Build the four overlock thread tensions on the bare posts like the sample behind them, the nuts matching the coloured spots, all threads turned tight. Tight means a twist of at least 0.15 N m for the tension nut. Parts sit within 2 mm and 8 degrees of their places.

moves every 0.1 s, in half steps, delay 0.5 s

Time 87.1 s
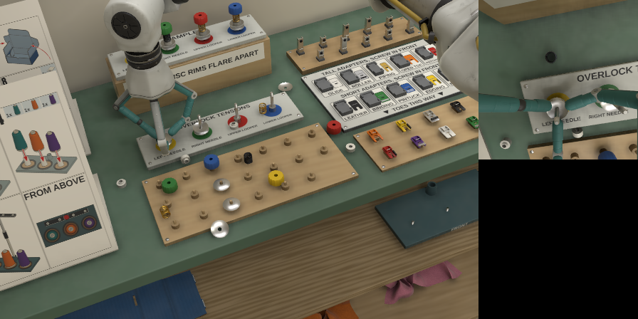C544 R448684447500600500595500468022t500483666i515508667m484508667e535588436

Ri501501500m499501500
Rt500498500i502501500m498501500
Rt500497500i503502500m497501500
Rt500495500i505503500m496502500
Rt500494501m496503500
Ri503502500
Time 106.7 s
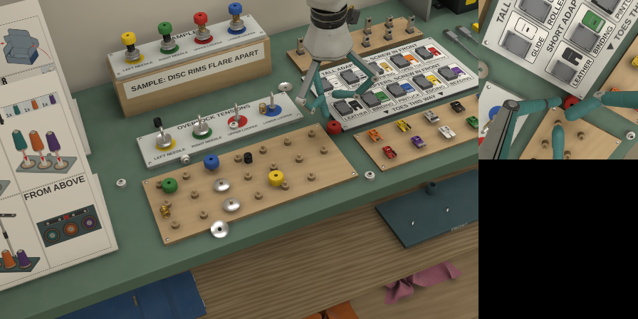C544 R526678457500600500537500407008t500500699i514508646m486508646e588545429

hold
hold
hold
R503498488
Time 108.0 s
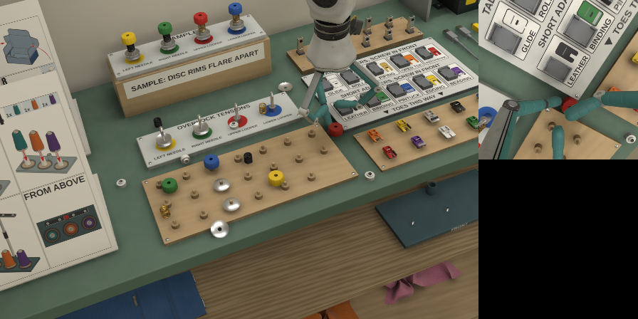C544 R527681454500600500537500407008t500500699i514508646m486508646e587545429

R500464498e509494495
Re502502500
hold
hold
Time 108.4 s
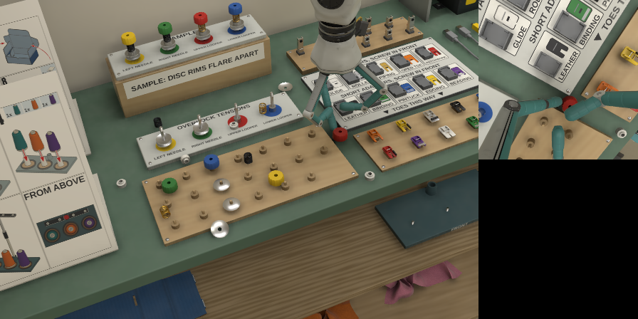C544 R529679451500600500537500407008t500500699i514508646m486508646e589543428

R469492492500480500500
R434488484500456500500
R396492475500430500500
R376498472502416500500e428556543
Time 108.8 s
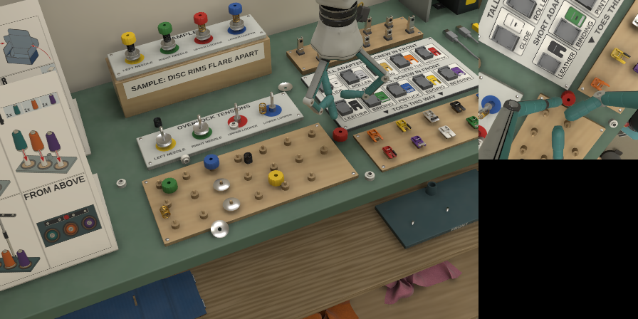C544 R529673451500600500537500407008t500500699i514508646m486508646e592540425

R367502469500408500500e420566544
R365504469500404500500e414572542
R363504467500404500500e407576537
R363504467502404500500e405578532
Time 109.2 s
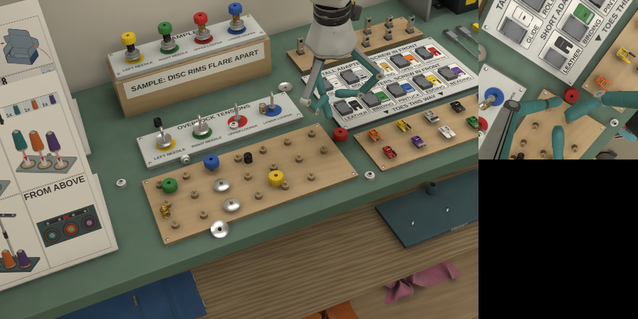C544 R524672450500600500546500411008t500501699i514508646m486508646e590541427

R363504467502406502500e402582526
R365504467500406502500e399588519
R365506469500404502500
R367506469500406500500
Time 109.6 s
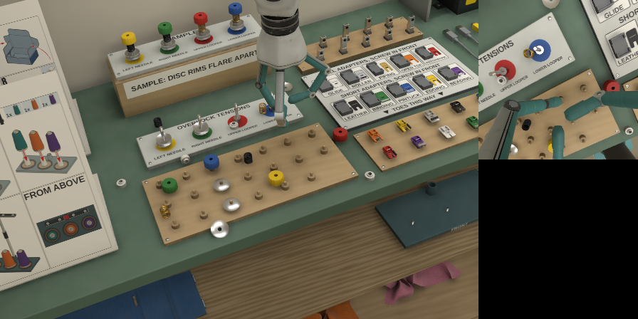C544 R503672445500600500584499446008t500501699i514508646m486508646e577550433

R381506471502414502500
R401508473502428502500
R438504482502454502500
R471500490
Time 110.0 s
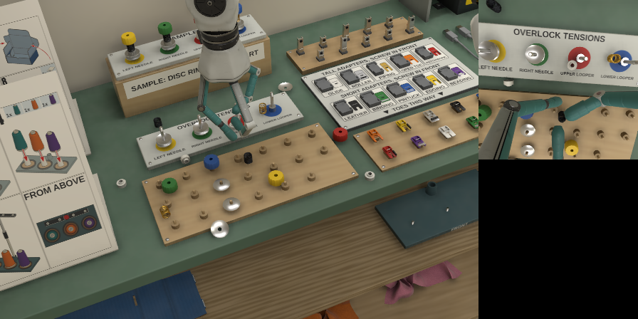C544 R479674440500600500600500500008t500501699i514508646m486508646e561563438

hold
hold
R502498498500498500500
R502498498
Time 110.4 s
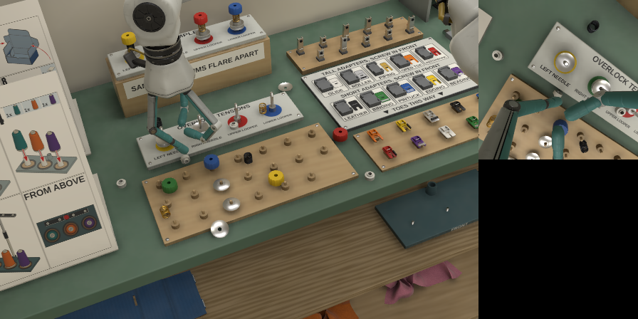C544 R457675436500600500587500550008t500501699i514508646m486508646e544578438

R502498498500500500500
R502498498
R504504499
R504508501
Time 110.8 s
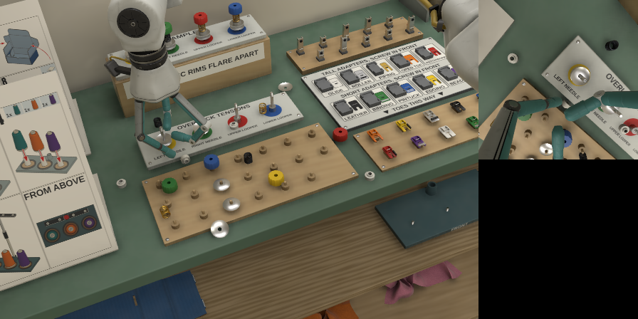C544 R453676435500600500582500558008t500501699i514508646m486508646e541581437

R504512501
R504512501
R504512499
R502510498
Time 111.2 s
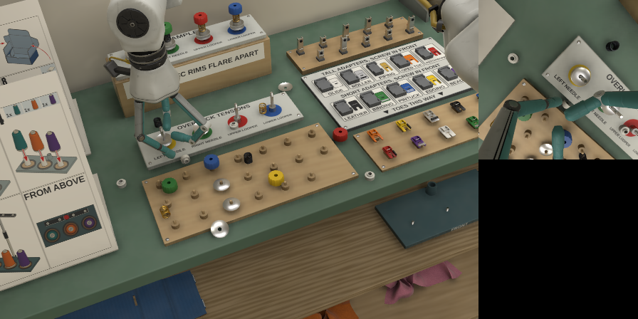C544 R453676435500600500581500558008t500501699i514508646m486508646e541581437

R502510498
R502510498
R504510499
R504506499
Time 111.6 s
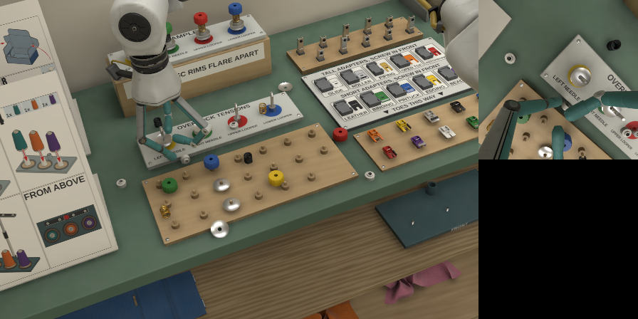C544 R454678435500600500581500558008t500501699i514508646m486508646e541582437

R502502498
hold
R502498498
hold
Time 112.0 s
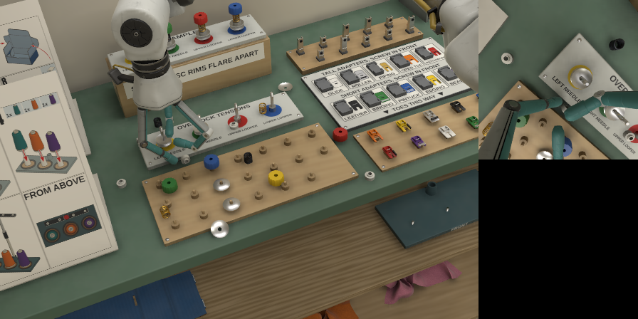C544 R454680435500600500581500558008t500501699i514508646m486508646e540582437

Rt500499501
hold
hold
hold
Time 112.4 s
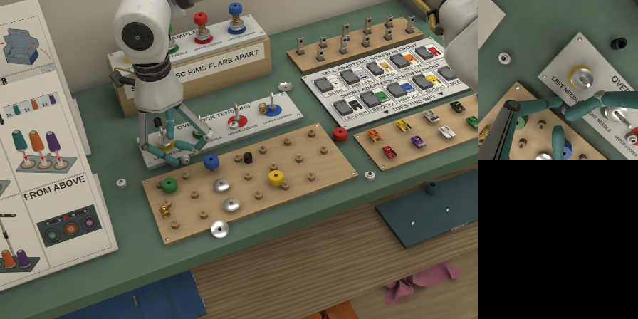C544 R454681435500600500581500558008t500501699i514508646m486508646e540582437

R504498499t500499500
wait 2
R504498501
R508498503
R514498504
R518498504
R520498504
R519498506
R521498507
R521498507
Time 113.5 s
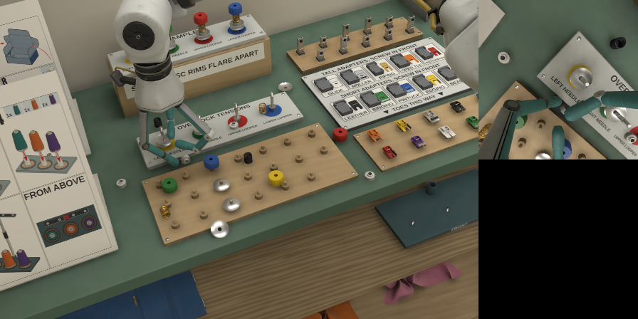C544 R454681435500600500581500558008t500500700i514508646m486508646e540582437

R522498505
R518498504
hold
R508498501
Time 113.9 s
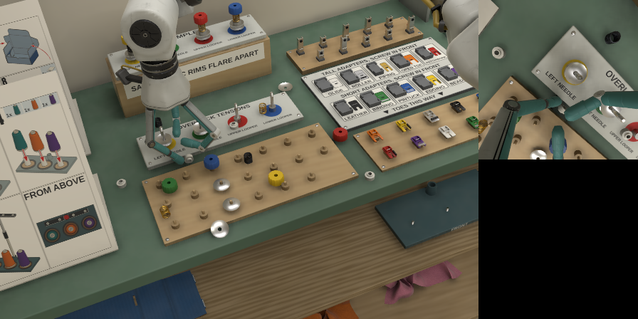C544 R457681436500600500581500558008t500500700i514508646m486508646e542580438

R502494498
R501488496
R501476494t500501500
R505464493
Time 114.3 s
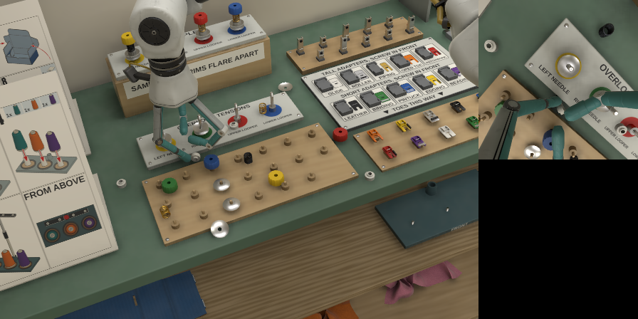C544 R460681438500600500581500558008t500500700i514508646m486508646e545577438

R517458494
R525460493500498500500
R523472497
hold
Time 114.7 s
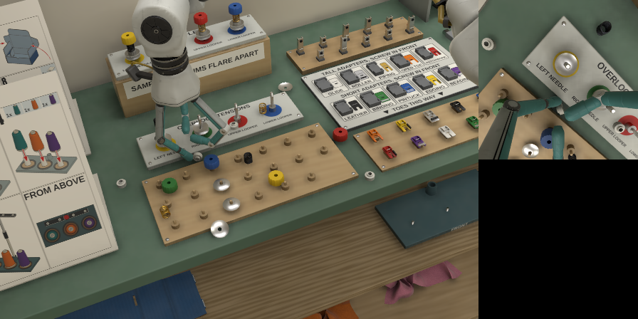C544 R461681438500600500581500558008t500499700i514508646m486508646e545577438

hold
R502496496
hold
hold
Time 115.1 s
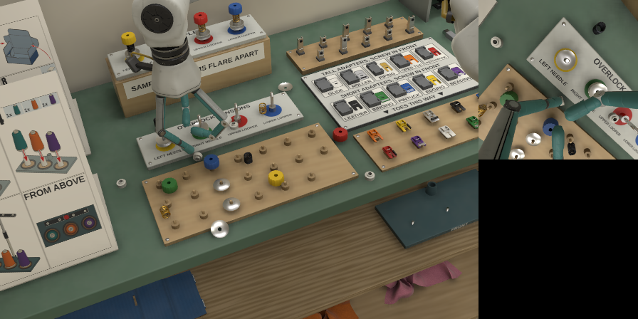C544 R462675437500600500581500558008t500500700i514508646m486508646e548574438

R492506501500488500500
R484516502500474500500
R482526502500466500500
R488530500500466500500
R496528501
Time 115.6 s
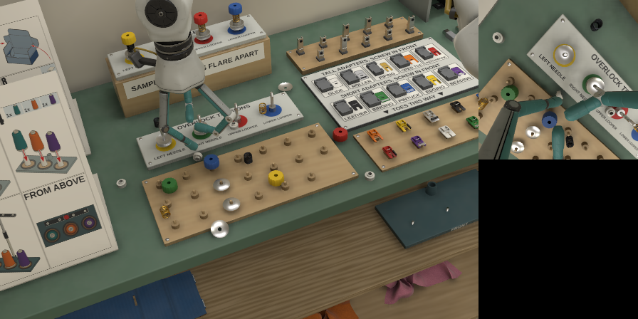C544 R464674437500600500581500559008t500500700i514508646m486508646e549572438

R502524502502488502500
R506514501
R510506501
R514500504500500500500
